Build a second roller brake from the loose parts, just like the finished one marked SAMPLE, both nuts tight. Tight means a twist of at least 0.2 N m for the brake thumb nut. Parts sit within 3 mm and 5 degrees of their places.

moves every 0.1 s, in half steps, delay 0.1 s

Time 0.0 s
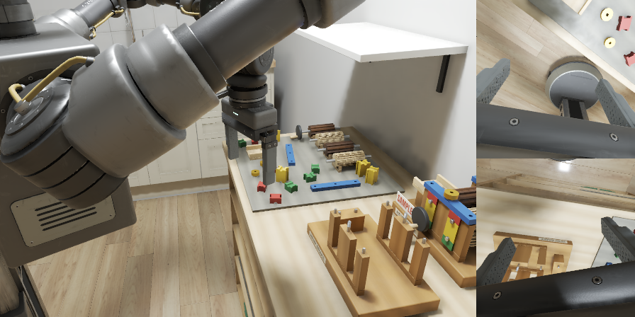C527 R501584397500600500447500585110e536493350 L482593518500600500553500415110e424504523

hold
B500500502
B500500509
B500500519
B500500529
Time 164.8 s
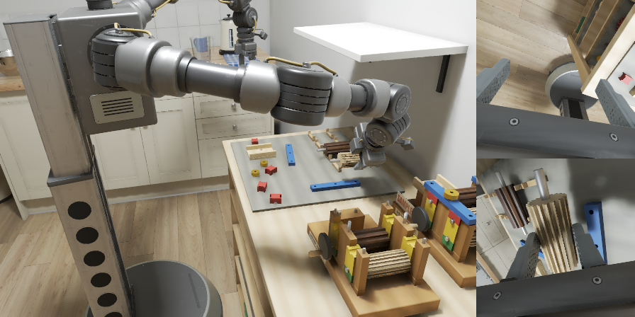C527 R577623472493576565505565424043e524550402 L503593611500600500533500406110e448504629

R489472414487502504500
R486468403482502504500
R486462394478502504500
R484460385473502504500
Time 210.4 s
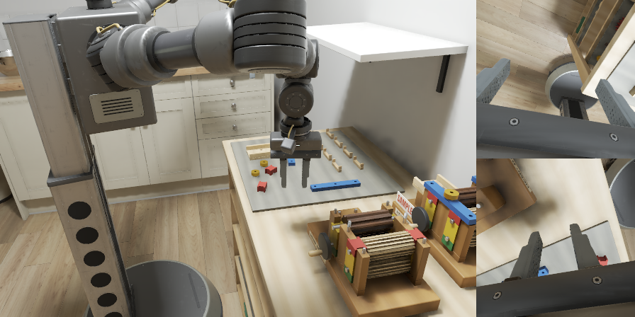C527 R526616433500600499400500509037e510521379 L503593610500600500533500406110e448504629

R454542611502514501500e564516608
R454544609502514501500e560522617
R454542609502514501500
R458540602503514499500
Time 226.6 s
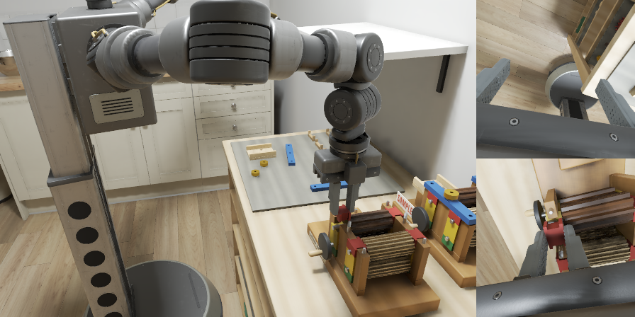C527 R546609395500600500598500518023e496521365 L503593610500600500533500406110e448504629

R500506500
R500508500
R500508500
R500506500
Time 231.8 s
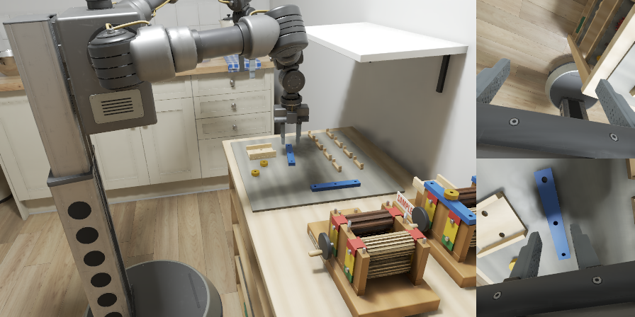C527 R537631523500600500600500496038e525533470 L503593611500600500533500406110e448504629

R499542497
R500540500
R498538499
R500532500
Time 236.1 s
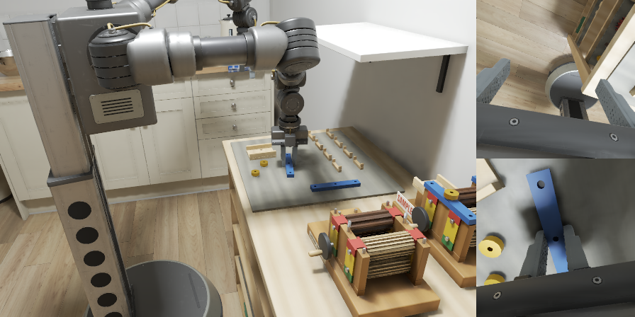C527 R534642505500600500600500496022e529539454 L503593610500600500533500406110e448504629

hold
hold
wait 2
R500494500
R500490500
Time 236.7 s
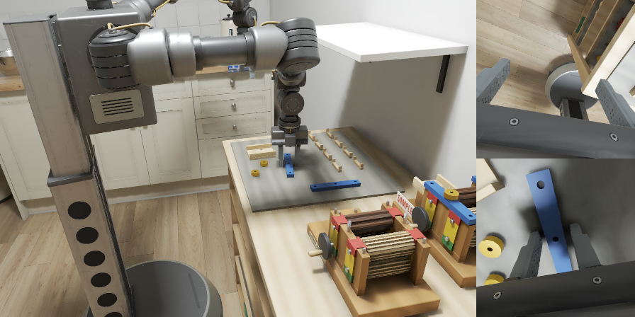C527 R534643505500600500600500496038e529539454 L503593610500600500533500406110e448504629

R500490500
hold
hold
hold
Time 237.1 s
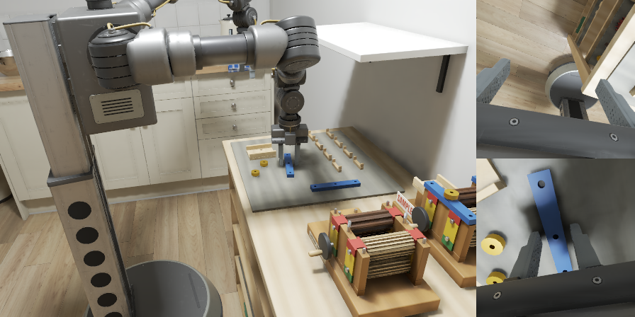C527 R534641505500600500600500496038e529538454 L503593610500600500533500406110e448504629

R499504497
R499508497500500500462
R498508499
hold
hold
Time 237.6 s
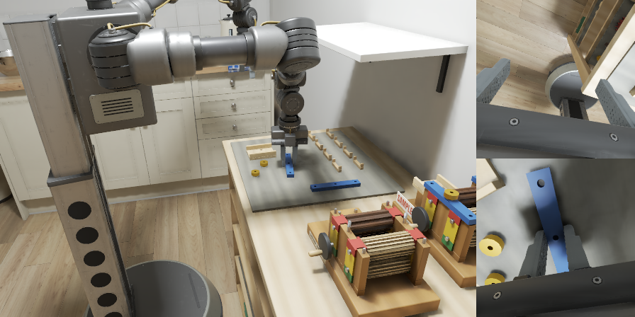C527 R533642505500600500600500496022e529539454 L503593610500600500533500406110e448504629

hold
R500502500
hold
R500504500
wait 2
R500484500
R500462496500502500500
R497444470500520500500
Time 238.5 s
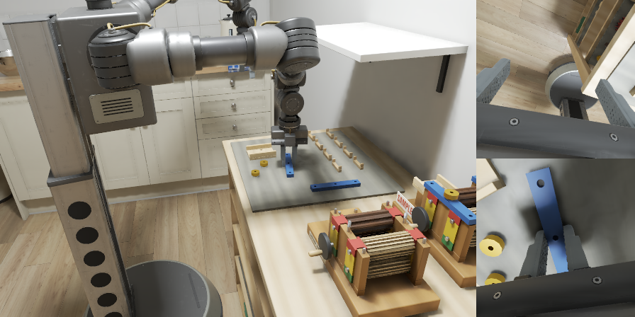C527 R533642505500600500600500496022e529538454 L503593610500600500533500406110e448504629

R493440438500540500500
R491448406500560500500
R491456388499572502500
R495462381499578502500
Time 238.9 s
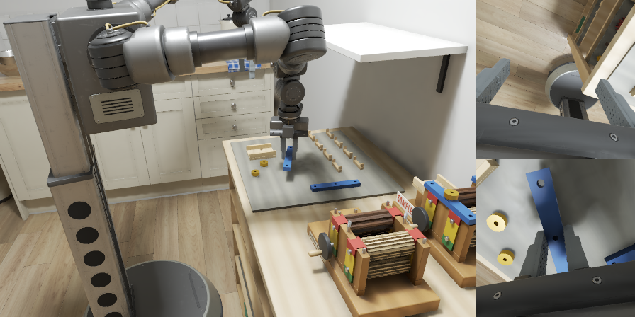C527 R532631495501600500596499473022e531531442 L503593611500600500533500406110e448504629

R499462381499578502500e487476379
R504462381500578500500e478472375
R511462380500578500500
R519462382499578502500
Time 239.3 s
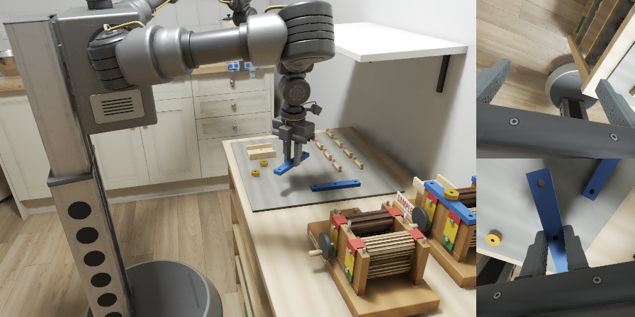C527 R532623471500600500569500428022e528527417 L503593611500600500533500406110e448504629

R525462383499578502500
R532462386499578502500
R539462390498576499500e453480414
R545462393498578499500e454470430
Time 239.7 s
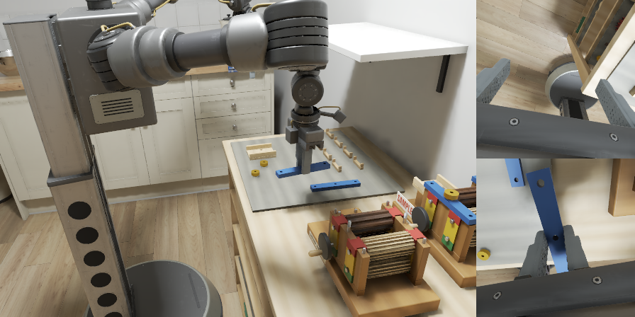C527 R537616448500600500522501402022e520525394 L503593610500600500533500406110e448504629

R553462394498578499500e458476441
R558462397499578502500e465488454
R563464400499576502500e474494467
R572470404500578500500
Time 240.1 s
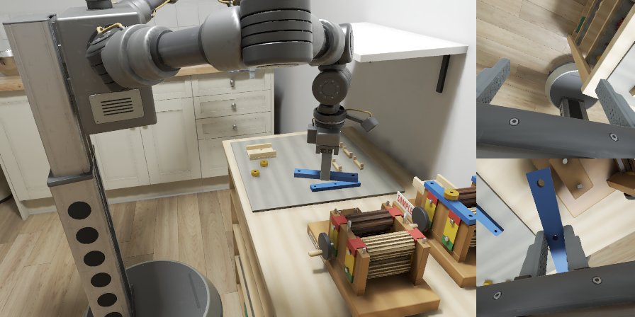C527 R547608427499600500469500405022e512521382 L503593610500600500533500406110e448504629

R578480411498578499500
R584490417498578499500
R588498423498576499500
R589502428498574499500
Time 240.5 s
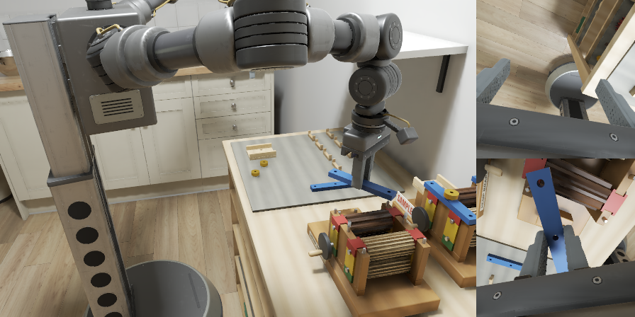C527 R561604409499600501425500434022e511521380 L503593610500600500533500406110e447504629

R584502435498568499500
R565504450498552499500
R546508467496536498500
R523510485
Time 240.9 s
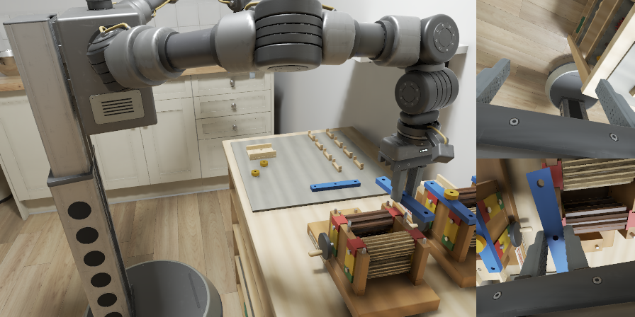C527 R577604396499600502403500475022e518524390 L503593610500600500533500406110e447504629

R509510496498506499500
hold
hold
hold
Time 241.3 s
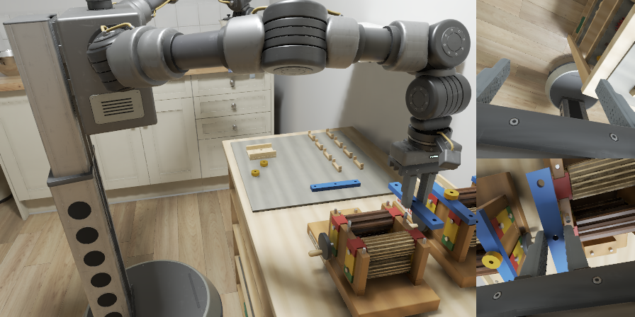C527 R580606394500600500402500483022e520526394 L503593610500600500533500406110e448504629

hold
R498500499
R495502497
R492502494
R490500493
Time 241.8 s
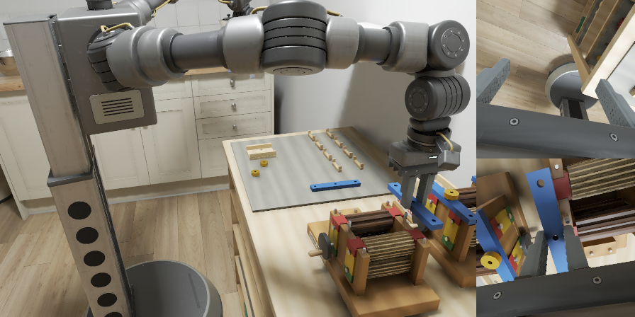C527 R580606394500600500402500482022e520526393 L503593610500600500533500406110e448504629

R490500493
R491500496
R491500496
R490500493
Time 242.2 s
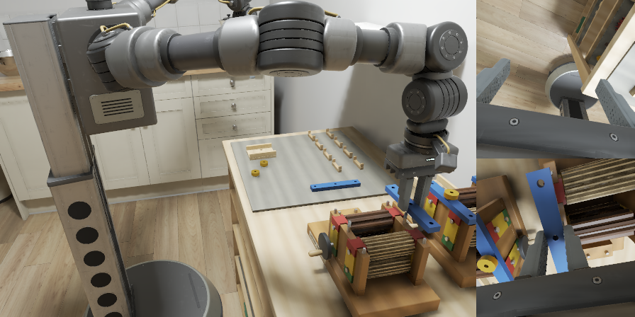C527 R578606392500600500402500482022e518526391 L503593610500600500533500406110e448504629

R490500493
R490500493
R491502496
R495504497
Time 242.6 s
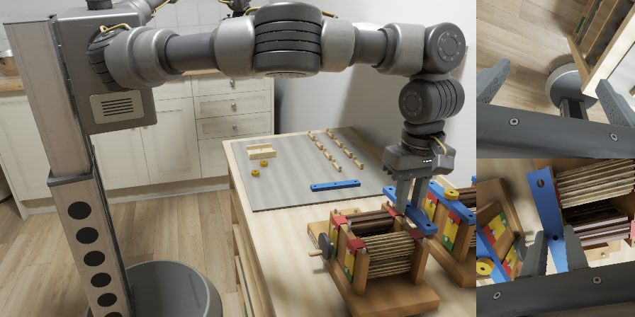C527 R576606391500600500402500482022e516525387 L503593610500600500533500406110e448504629

R500506500
R500508500
R500508500
R500506500
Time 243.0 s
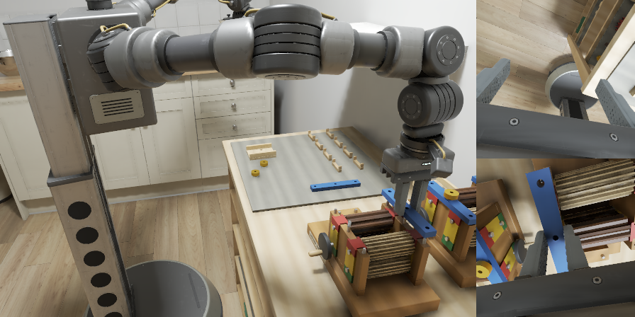C527 R576608391500600500402500482022e516526387 L503593610500600500533500406110e448504629

R500506500
R499508502
R500510500
R500510500
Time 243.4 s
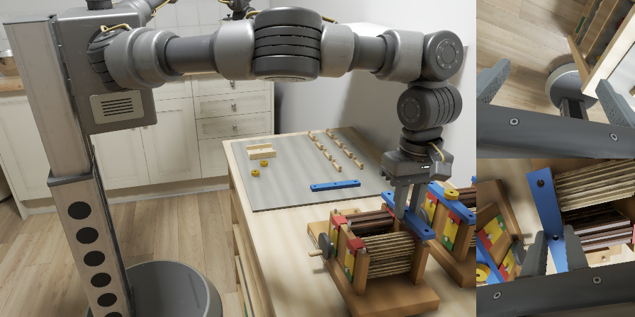C527 R576609391500600500402500482022e517527387 L503593610500600500533500406110e448504629

R500510500
R498510499
R498510499
R500510500
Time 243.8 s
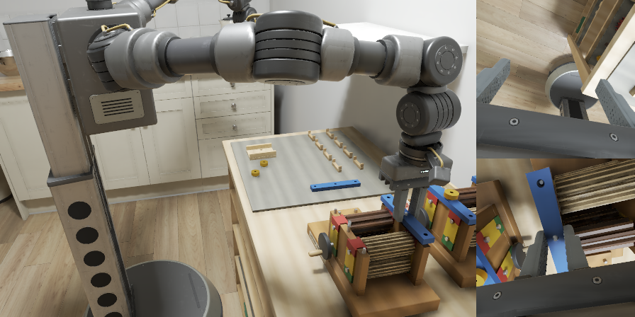C527 R576612391500600500402500482022e517528387 L503593610500600500533500406110e448504629

R500508500
hold
hold
R500500500500500500510
R500500500500500500508
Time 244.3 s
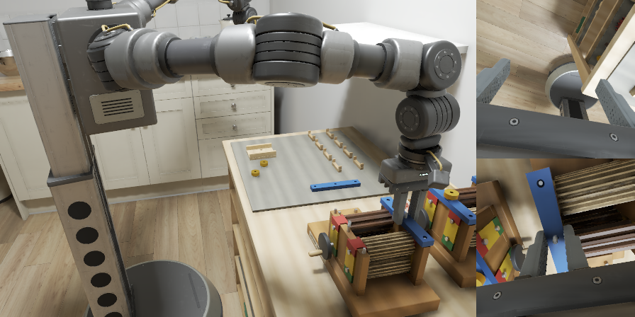C527 R576613391500600500402500482022e517529387 L503593610500600500533500406110e448504629

hold
hold
hold
hold
R499480502e499482502
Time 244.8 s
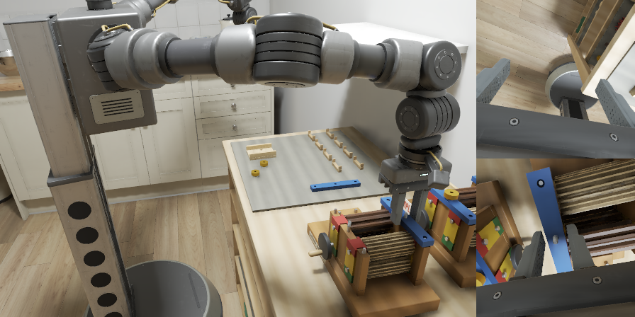C527 R576613391500600500402500482030e517529387 L503593610500600500533500406110e448504629

R498460504500496500508
R490452520495480497500
R479460537487460494500
R471474555482442491500
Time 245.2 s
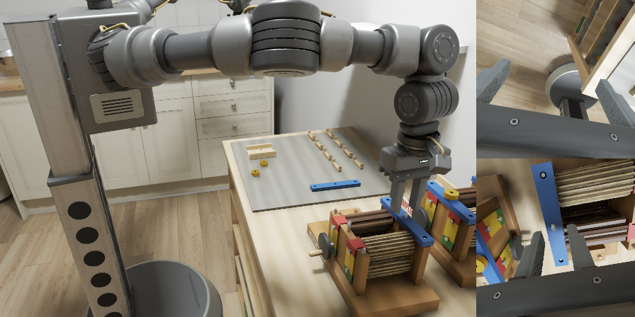C527 R575606393501600498403501474037e516525386 L503593610500600500533500406110e448504629

R465486565479432489500
R466498572478426487500
R469504576479424483500e489486490
R471508577482426482500
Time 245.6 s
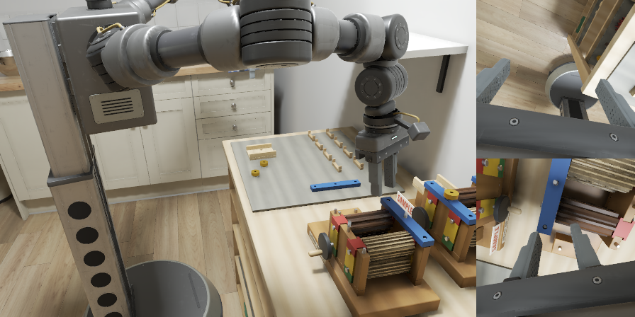C527 R568604406513598487426501433038e512520382 L503593610500600500533500406110e448504629

R473514581485426481500
R476522584488426479500
R478528585494426477500
R479534588497424474500
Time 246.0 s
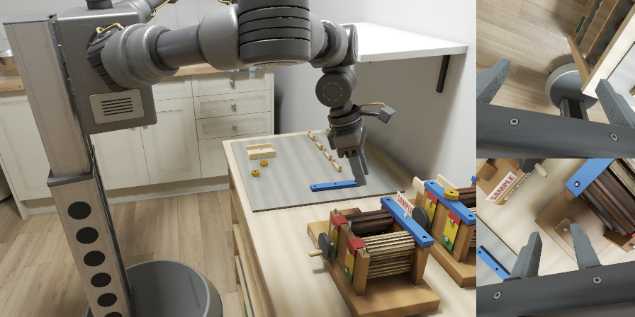C527 R563607422534593489468500405038e512520382 L503593611500600500533500406110e448504629

R479536590499428475500e498544486
R480532598498448481500
R483530606499468488500
R489542615
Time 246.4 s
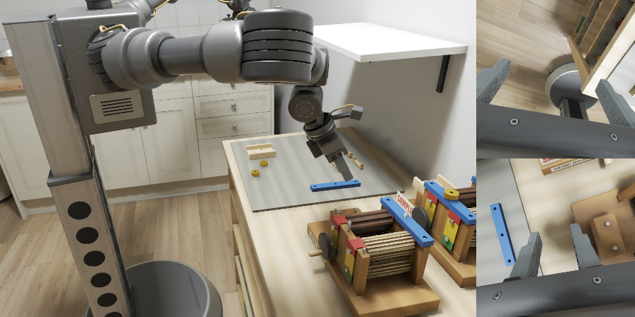C527 R559614443549587505512499401038e515527385 L503593610500600500533500406110e448504629

R494558615
R499564609502498501500
R504560596e543536602
R505552567e529530577
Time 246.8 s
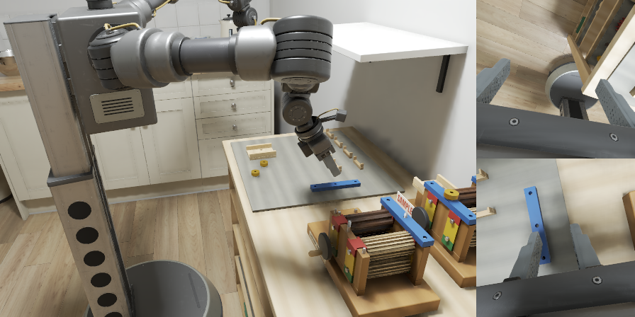C527 R559624463549587507514500401038e524532402 L503593611500600500533500406110e448504629

R503540539
R501524516
hold
hold
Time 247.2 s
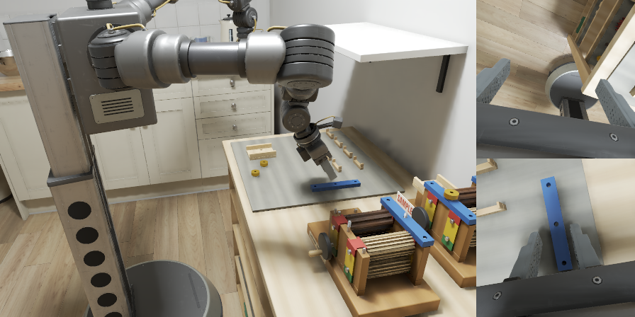C527 R559632470549587507514500401038e528537413 L503593610500600500533500406110e448504629

hold
hold
R509512500
R515526501
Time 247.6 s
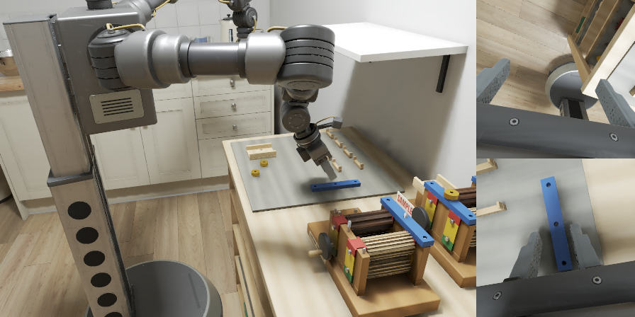C527 R559631470549587507515500401038e528537413 L503593610500600500533500406110e448504629

R520536501
R519534503
R519532503
R514528503
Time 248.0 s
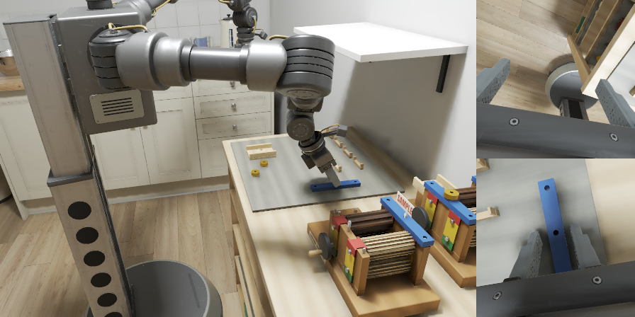C527 R563638470549587507515500401038e528541414 L503593610500600500533500406110e448504629

R509518500
hold
hold
R500498500500500500462
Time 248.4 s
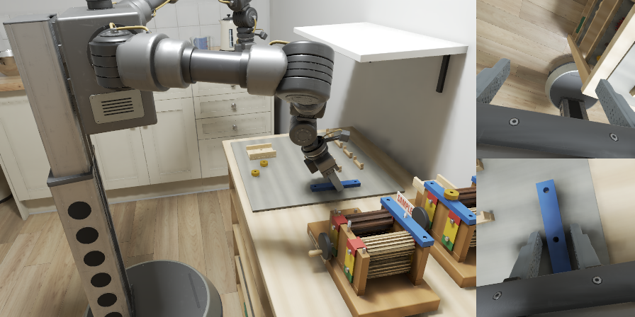C527 R565641471549587507514500401038e528544414 L503593610500600500533500406110e448504629

hold
hold
hold
hold
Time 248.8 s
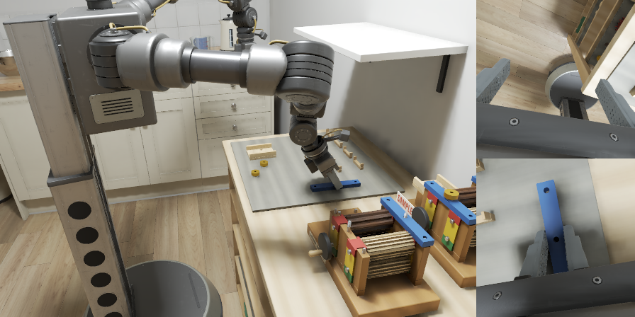C527 R565641471549587507514500401021e528544414 L503593610500600500533500406110e448504629

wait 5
R498480499
R492464498500498500500
R459464488500482500500
R420482476500464500500e480482428
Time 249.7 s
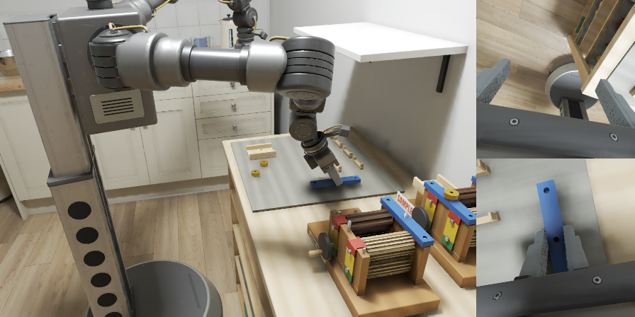C527 R564637470549587508516500401021e528542413 L503593610500600500533500406110e448504629

R398494467500454500500e469498406
R398504467502454501500e461510404
R427520477502468501500
R461530489500482500500
